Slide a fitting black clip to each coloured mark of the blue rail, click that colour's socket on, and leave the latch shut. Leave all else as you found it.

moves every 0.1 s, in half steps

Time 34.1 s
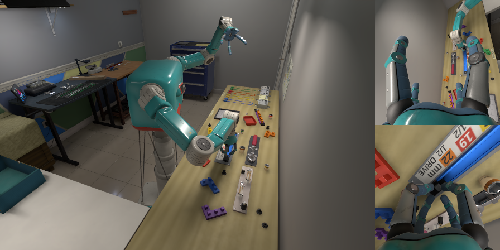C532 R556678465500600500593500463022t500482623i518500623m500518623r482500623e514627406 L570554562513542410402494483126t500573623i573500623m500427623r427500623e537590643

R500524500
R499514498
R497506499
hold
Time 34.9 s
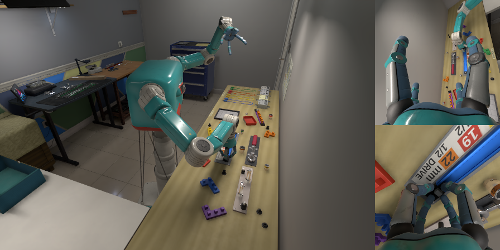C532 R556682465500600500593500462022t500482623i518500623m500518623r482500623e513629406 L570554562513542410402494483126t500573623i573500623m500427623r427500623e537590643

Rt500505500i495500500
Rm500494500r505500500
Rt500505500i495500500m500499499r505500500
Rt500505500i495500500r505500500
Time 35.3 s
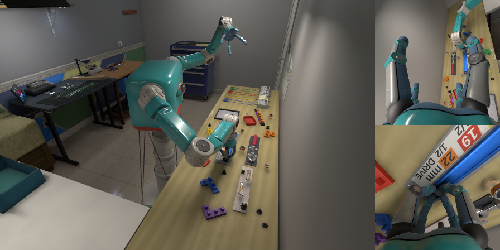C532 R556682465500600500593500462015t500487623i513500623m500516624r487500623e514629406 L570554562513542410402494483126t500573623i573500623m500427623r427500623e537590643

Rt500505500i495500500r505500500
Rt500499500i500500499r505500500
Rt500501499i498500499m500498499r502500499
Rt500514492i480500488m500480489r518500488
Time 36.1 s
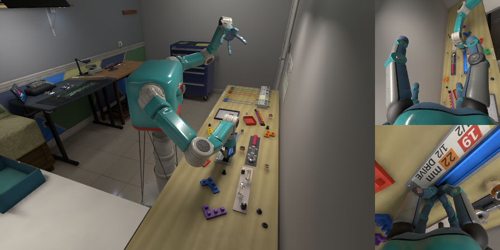C532 R556682465500600500593500462007t500491622i510500622m500512622r492500622e513629406 L570554562513542410402494483126t500573623i573500623m500427623r427500623e537590643

hold
hold
R498494497508500494500
R497490495519500492500t500525481i465500469m500467473r533500470
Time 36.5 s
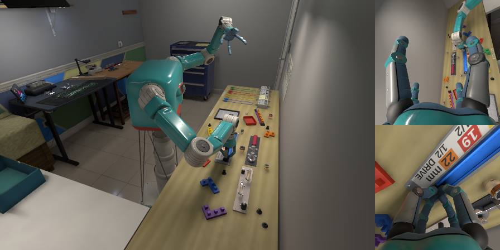C532 R556682465501600503593500462007t500491622i510500623m500512622r492500622e512629405 L570554563513542410402494483126t500573623i573500623m500427623r427500623e537590643

R496488493527500489500t500524482i466500471m500469475r532500472
R496488493530500487500t500526479i463500466m500466470r535500467
R494488492530500487500t500529476i461500461m500463466r537500462
R496488493528500488500t500525481i466500470m500468474r533500471
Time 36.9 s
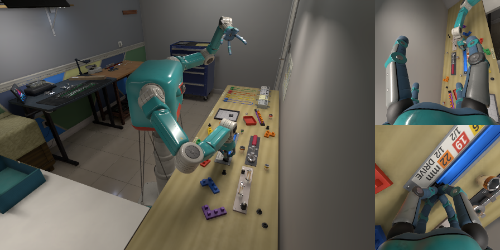C532 R555681464510597524593500462007t500491622i510500622m500512622r492500622e502629397 L570554562513542410402494483126t500573623i573500623m500427623r427500623e537590643

R497492495517500493500i465500469m500467473r533500470
Rt500527477i463500464m500464468r536500464
Rt500530474i460500459m500462463r538500459
hold
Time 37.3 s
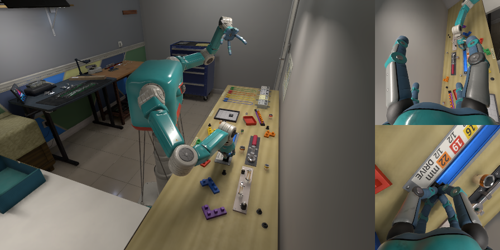C532 R555680464512594531593500463007t500491622i510500622m500512622r492500622e498629395 L570554562513542410402494483126t500573623i573500623m500427623r427500623e537590643

hold
Rt500522484i468500474m500470477r531500474
Rt500507496i489500494m500490495r511500494
Rt500499500i501500500m500501500r499500500
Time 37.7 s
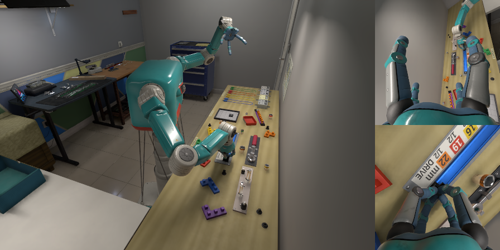C532 R555680464512594531593500463008t500491622i510500623m500512622r492500622e498629395 L570554562513542410402494483126t500573623i573500623m500427623r427500623e537590643

Rt500498500i502500500m500502500r498500500
Rt500497499i503500499m500503499r497500499
R498496501t500496499i504500499m500504499r496500499
Rt500486500i513500500m500513500r485500499
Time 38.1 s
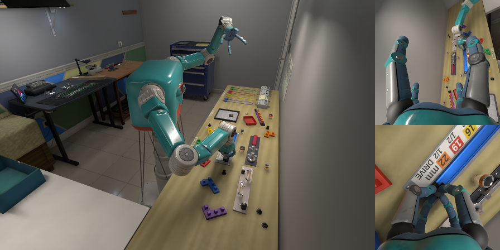C532 R555680464513594531593500463015t500487622i513500622m500515622r488500622e498629395 L570554562513542410402494483126t500573623i573500623m500427623r427500623e537590643

Rt500482501i518500501m500518501r479500500
Rt500485501i516500501m500514502r483500501
Rm500507501
hold
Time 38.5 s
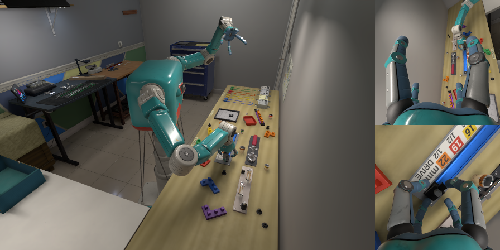C532 R555680464512594531593500463048t500469623i530500623m500531623r469500623e498629395 L570554562513542410402494483126t500573623i573500623m500427623r427500623e537590643

Rm500501500
hold
hold
hold
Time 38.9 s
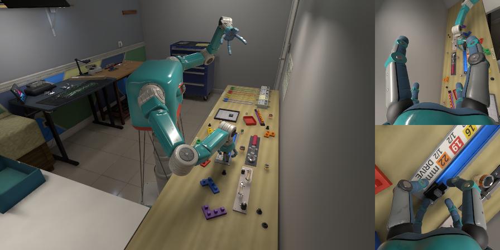C532 R555680464512594531593500463049t500469623i532500623m500532623r468500623e498629395 L570554562513542410402494483126t500573623i573500623m500427623r427500623e537590643

hold
hold
hold
R498496501494500502500
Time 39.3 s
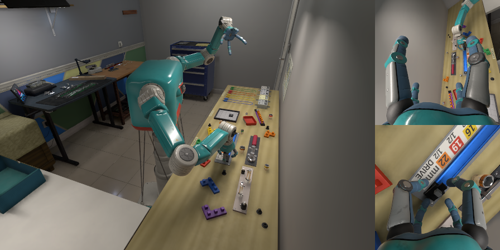C532 R555680464512594531593500463049t500469623i532500623m500532623r468500623e498629395 L570554562513542410402494483126t500573623i573500623m500427623r427500623e537590643

R499494503486500504500
R503494505480500506500
R503494505473500511500
R502492506472500512500
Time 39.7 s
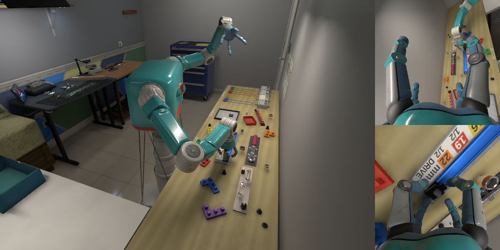C532 R555679464507598517593500463049t500469623i532500623m500532623r468500623e506628399 L570554562513542410402494483126t500573623i573500623m500427623r427500623e537590643

R502492506473500511500
R501492504477500508500
R499494503484500506500
R498496501
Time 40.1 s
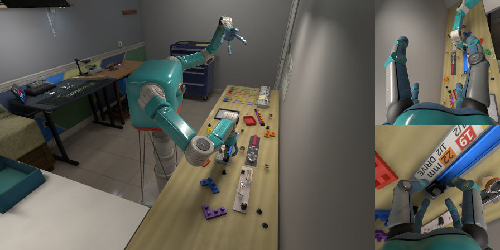C532 R556678465501600500593500463049t500469623i532500623m500532623r468500623e514626405 L570554562513542410402494483126t500573623i573500623m500427623r427500623e537590643

R497498499498500501500
hold
hold
hold
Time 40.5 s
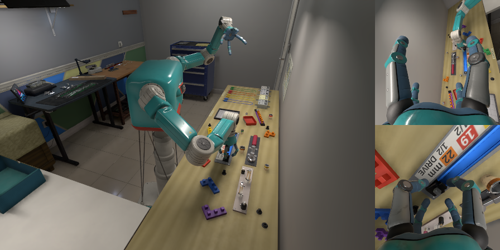C532 R555678465500600500593500463049t500469623i532500623m500532623r468500623e514626405 L570554562513542410402494483126t500573623i573500623m500427623r427500623e537590643

R498502501
R497508499
R494512492
R492510484
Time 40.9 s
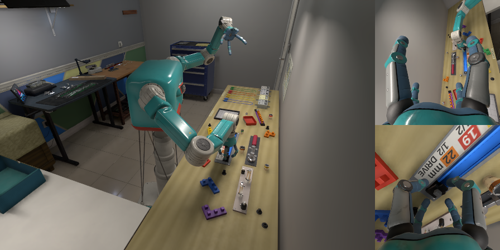C532 R555680464500600500593500463049t500469623i532500623m500532623r468500623e513627405 L570554563513542410402494483126t500573623i573500623m500427623r427500623e537590643

R491494479
R491476475
R488470472
R486474468i494500499
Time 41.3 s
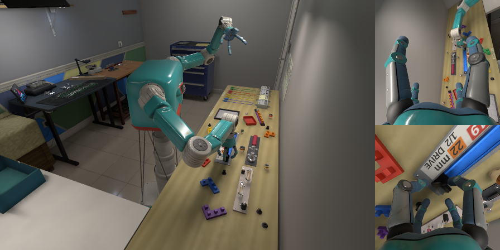C532 R553677459500600500593500463049t500469623i534500623m500532623r468500623e510624401 L570554563513542410402494483126t500573623i573500623m500427623r427500623e537590643

R486480468i498500500e476490475
R485486467
R485492467
R488496472
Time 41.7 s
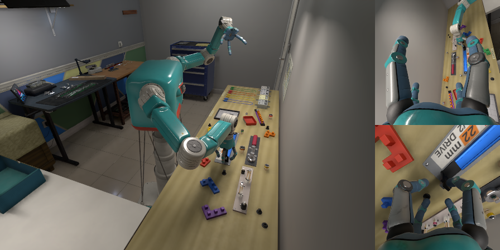C532 R550674452500600500593500463049t500469623i532500623m500532623r468500623e505622395 L570554562513542410402494483126t500573623i573500623m500427623r427500623e537590643

R489500481
R491500487
R494498492
R498498497
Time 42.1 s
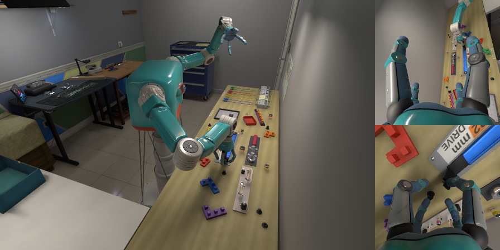C532 R549675448500600500593500463049t500469623i532500623m500532623r468500623e502620393 L570554562513542410402494483126t500573623i573500623m500427623r427500623e537590643

hold
hold
hold
R498490501t500509500i491500500m500492500r508500500
R498476501t500512500i488500500m500488500r512500500
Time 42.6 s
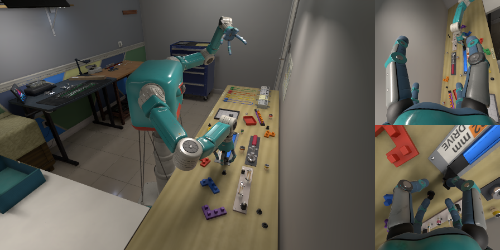C532 R549674449500600500593500463047t500470623i530500623m500531623r469500623e502620393 L570554562513542410402494483126t500573623i573500623m500427623r427500623e537590643

R499450496499500498500t500511500i488500500m500488500r512500500
R502430489498502494500t500505499i493500498m500493498r507500498
R510428465497506485500t500515493i478500489m500478489r522500489
R518436440497510478500t500503498i495500498m500495498r505500498
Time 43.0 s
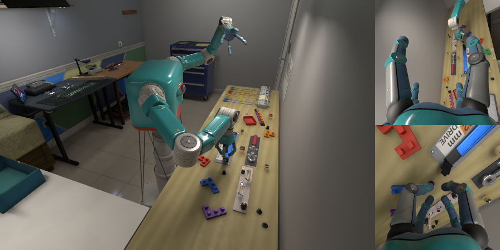C532 R550662445506600498592494461019t500483622i516500621m500516621r484500621e501613390 L570554563513542410402494483126t500573623i573500623m500427623r427500623e537590643

R520458429496512472500t500510495i485500493m500486493r514500493
R522480428493514468500t500494503i509500505m500508505r492500505
R522492428492516469500t500501500i498500500m500499500r501500500
R522496425490516471500t500493504i510500505m500509505r491500505
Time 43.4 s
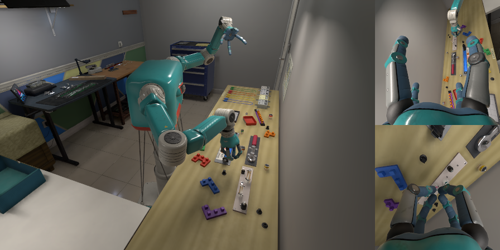C532 R556656429527596492583472452012t500486621i512500620m500512620r488500620e489605383 L570554562513542410402494483126t500573623i573500623m500427623r427500623e537590643

R523500420488518472500
R526500416489518473500r494500503
R530498408493520483500
R532498404498520494500
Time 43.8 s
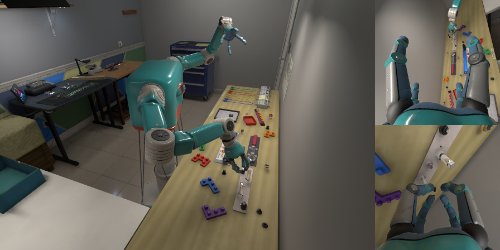C532 R562656410542589480570455444022t500482623i518500623m500517623r483500623e480601380 L570554562513542410402494483126t500573623i573500623m500427623r427500623e537590643

R532498404506520508500
R535496405511520519500
R534496407514520524500
R533498408517520525500
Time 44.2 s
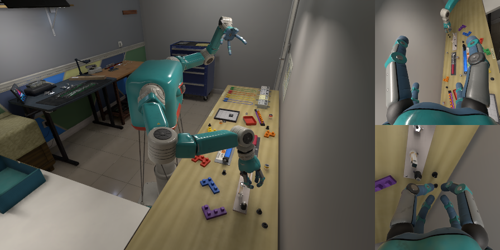C532 R569656389528594482565467431022t500482623i518500623m500518623r482500623e484601381 L570554562513542410402494483126t500573623i573500623m500427623r427500623e537590643

R531504412518518524500
R528510416517516522500
R524520431513514520500
R517532446512510518500
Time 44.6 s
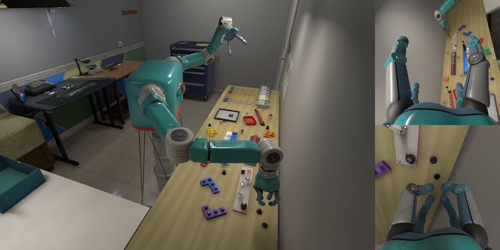C532 R575659372510599493560489421022t500482623i518500623m500518623r482500623e498605387 L570554562513542410402494483126t500573623i573500623m500427623r427500623e537590643

R513538455510508515500
R507548471507506510500
R502554484503502508500
R497546492
